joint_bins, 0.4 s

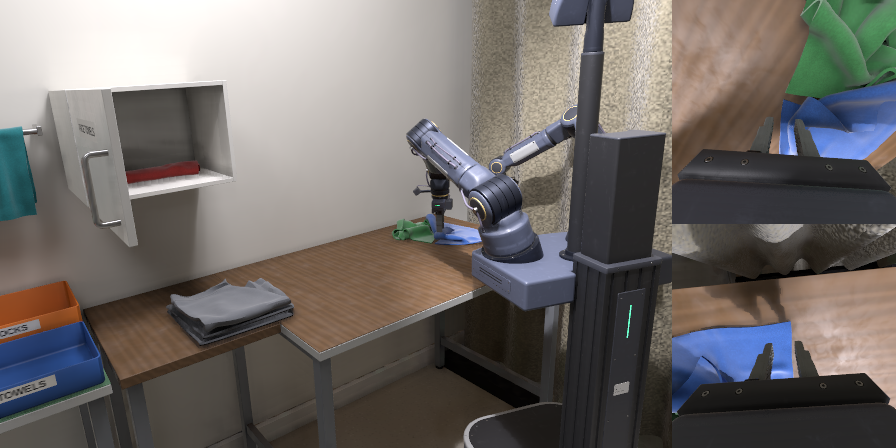R joints 7 59 24 79 -51 55 -70, 571 -128 68, 5 1 -100, -94 -33 -5, 30. L joints 3 62 21 73 -46 56 -89, 587 101 71, 5 -3 -100, 81 -58 6, 30. Torso joints 538. Base. Camera -1135 969 665, 93 -24 -28, -27 -96 -6

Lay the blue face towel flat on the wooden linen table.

128 132 125 128 126 124 131 63 132 129 125 138 124 118 127 69 128 128 128 128
